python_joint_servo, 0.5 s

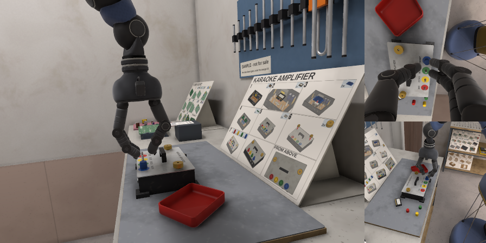R joints 140 29 -122 129 -59 30 21, 570 -99 113, 0 1 -100, -96 26 0, 17, tips 0 -21 177, 15 19 178, -15 19 178. Torso joints 449. Base. Camera 419 -614 252, 45 88 -16, 88 -46 -7
arm.servo_j([2.441, 0.510, -2.134, 2.247, -1.030, 0.518, 0.364])
arm.gripper.move(0.017)
arm.move_thumb(0.000, -0.021, 0.177)
arm.move_index(0.015, 0.019, 0.178)
arm.move_middle(-0.015, 0.019, 0.178)
torso.move(0.449)
base.move(0.000, 0.000, 0.000)

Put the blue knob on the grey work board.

arm.servo_j([2.434, 0.510, -2.138, 2.252, -1.032, 0.508, 0.365])
base.move(0.000, 0.000, -0.001)
